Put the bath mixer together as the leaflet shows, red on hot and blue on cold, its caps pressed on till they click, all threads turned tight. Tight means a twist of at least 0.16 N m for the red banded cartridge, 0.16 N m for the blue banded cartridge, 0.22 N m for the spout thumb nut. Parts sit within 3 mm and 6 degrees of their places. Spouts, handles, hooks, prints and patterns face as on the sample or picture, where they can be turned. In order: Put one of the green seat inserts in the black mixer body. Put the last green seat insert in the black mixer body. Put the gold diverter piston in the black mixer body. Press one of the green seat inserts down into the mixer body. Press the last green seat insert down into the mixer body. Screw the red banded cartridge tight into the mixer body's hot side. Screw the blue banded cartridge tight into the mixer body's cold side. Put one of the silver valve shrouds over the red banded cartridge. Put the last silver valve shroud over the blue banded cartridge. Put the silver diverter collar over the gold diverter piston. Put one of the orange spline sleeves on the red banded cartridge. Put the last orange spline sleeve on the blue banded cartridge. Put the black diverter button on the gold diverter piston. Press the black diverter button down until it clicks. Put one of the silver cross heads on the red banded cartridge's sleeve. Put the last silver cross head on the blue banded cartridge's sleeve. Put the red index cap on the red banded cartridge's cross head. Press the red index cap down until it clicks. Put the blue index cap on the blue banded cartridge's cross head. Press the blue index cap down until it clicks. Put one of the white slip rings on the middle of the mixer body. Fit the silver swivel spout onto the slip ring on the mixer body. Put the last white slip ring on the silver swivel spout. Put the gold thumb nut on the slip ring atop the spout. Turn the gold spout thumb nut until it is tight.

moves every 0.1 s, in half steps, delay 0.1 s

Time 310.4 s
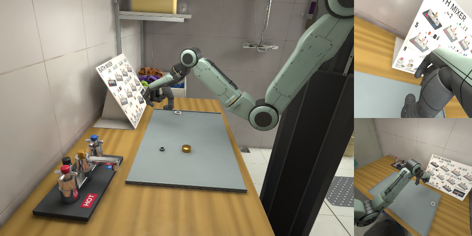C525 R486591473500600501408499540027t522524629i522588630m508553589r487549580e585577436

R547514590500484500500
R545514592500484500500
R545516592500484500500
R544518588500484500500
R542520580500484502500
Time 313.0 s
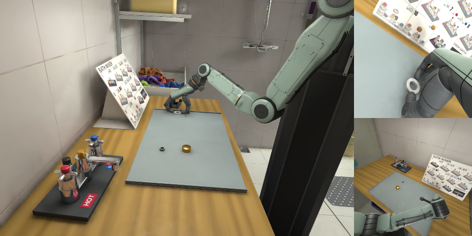C525 R506614513498600501401498516021t522529629i522586630m508553589r487549580e593577450

R502504498500500500500t501502500i501495500
Rt501500500i499500500
Ri500499499r500500499
Rt500502499i500497499m500500497r500500497
Rt500503499i501495499m500500496r500500496
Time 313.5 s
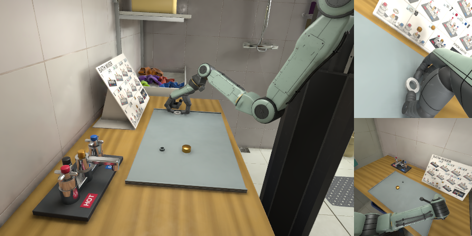C525 R506614513498600501401498516018t522531628i523583630m508553589r487549580e593577450

Ri501495499
Rt501505499i501494499m500500496r500500497
Rm500500496r500500497
Rr500500497
Rt501505499i501494499m501500496r500501497
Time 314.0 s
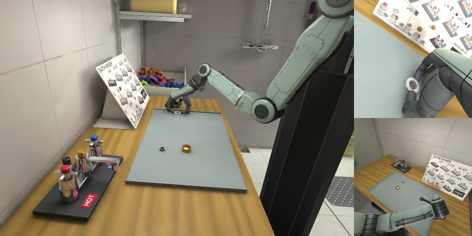C525 R506614513498600501401498516016t522531628i523581630m508553583r487549574e593577450

Rr500501497
Rm500500496r500501497
hold
Rt500505498m500501497r500501497
hold
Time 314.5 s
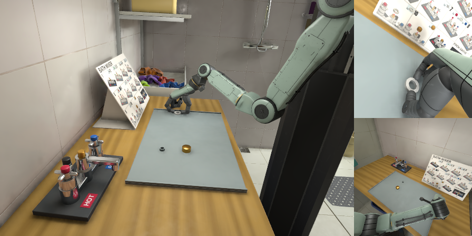C525 R506614513498600501401498516016t522531629i523580630m508553578r487550570e593577450

R500496498
R499480494
R490466479500498500500t500504499i500495498r500501500
R478462456500496500500t500502500i500497499
R466466435500492500500m500500502r500500502
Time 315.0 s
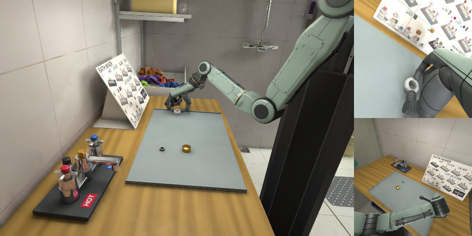C525 R505610511498600501401498515016t522532628i523581631m508554576r487551568e593577449

R458472418500486500500t500502499m500499503
R453476410500482500500r500499502
R453478408498480500500t501504498i501496498m500500501
R453478408498480500500i501495498m500501498r500500499
R453478408498482500500t500505498r500501498
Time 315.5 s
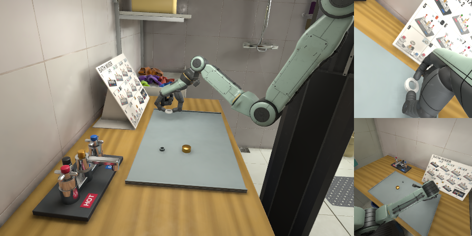C525 R494602489498600501400498502016t522531629i523581631m508553579r487551570e589577444

R453478408498482500500i501494498
R453478408500480500500i501495498m500500499
R453478410500482500500t500503499i500496499
R453476410498482502500
R453478408498482502500
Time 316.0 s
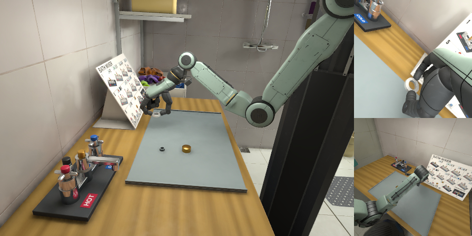C525 R481596464499600501401499485016t522532629i523580630m508554576r487552568e582576439

R453478408498482500500
R453478408498480500500t500502499i500497498m500500501
R453476410498480500500i501496498r500500501
R453476410500482500500m500500502
R453478408500482502500t500503499r500499501
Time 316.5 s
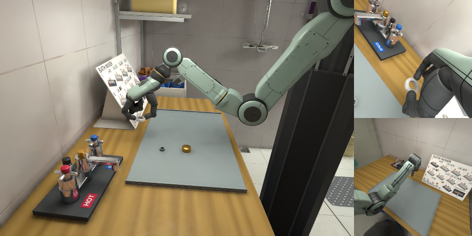C525 R470591441498600500405499469017t522532629i523581630m508554577r487552568e571572434

R453478408498482502500m499500500
R453476410498482502500t501504498i501495498m500500499r500500499
R455476410498482502500t501505498i501494498m500500498
R455478408498482500500
R453478408500482500500
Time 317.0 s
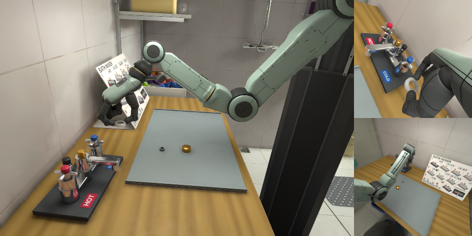C525 R455584413498600500413498451016t523532628i523581630m508554577r487551568e558565427

R453478408500482502500t500506498
R453480408498482502500
R453484408498482502500
R459500422498482502500
R471524444500484502500
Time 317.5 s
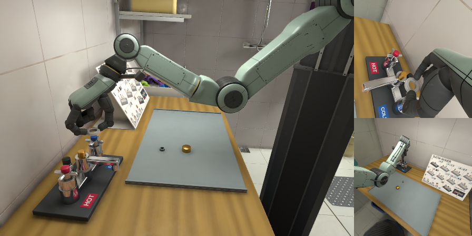C525 R442578387498600500423498437016t522532629i523580630m508554576r487551568e543553417

R483536469500490502500
R495532488
R500522500
Rt500504499
Rt500503499i500496499
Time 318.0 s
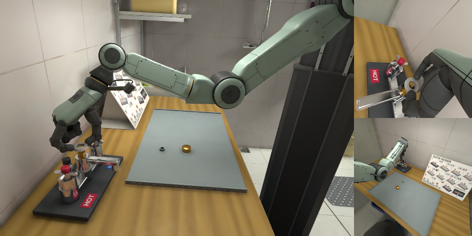C525 R438585379498600500428498431016t522532629i523580630m508554576r487551568e540549414

Rt500502499i500497499m500500502r500500501
Rm500499503r500499502
Rm500499503r500499503
hold
R502502502
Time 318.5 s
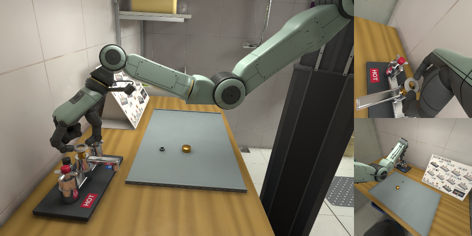C525 R438586379498600499428498431016t522532629i523581630m508553579r487550570e541550414

hold
hold
hold
R500504500500500498500
R500508502
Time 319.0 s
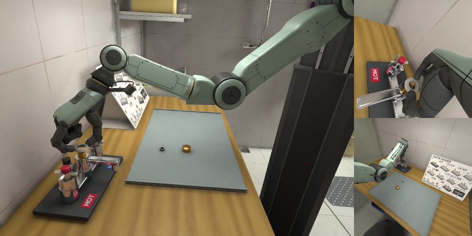C525 R438586379498600499428498431016t522532629i523581630m508553579r487550571e541550414

R498510502
R500510502
R500508500
hold
Rm500500501r500500501
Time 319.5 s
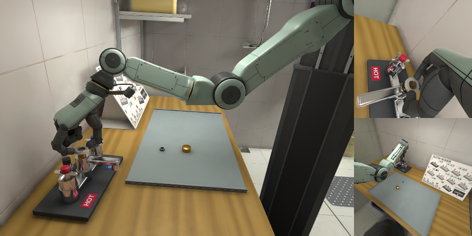C525 R438588379498600499428498431016t522532629i523581630m508553579r487550571e541550414

Rt500503499i500496499r499500500
Rt500502499
hold
R502502500r501500500
R502506500
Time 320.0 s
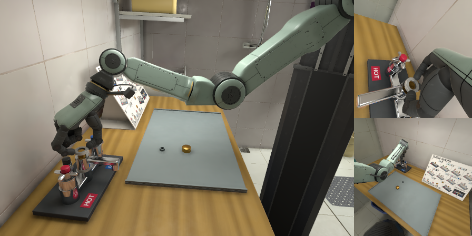C525 R438589379498600499428498431016t522532629i523581630m508553580r486550571e541550414

R500512500
R500514502i501496499
R502514502
hold
hold
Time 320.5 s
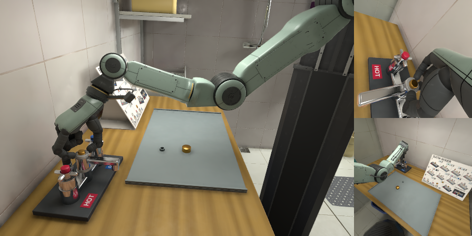C525 R438592379499600499428498431016t522532628i523581630m508553580r487550571e541550414

Rt500503499i500495498m500500499r500500499
Rt500504499i500494498m500501498r500501498
Rt500503499i500495499
Rt500501500i500499500m500500501r500500501
Rt500499500i500501500
R500500500
R500500500t500498500i500501500
hold
Rt500496500i500503500
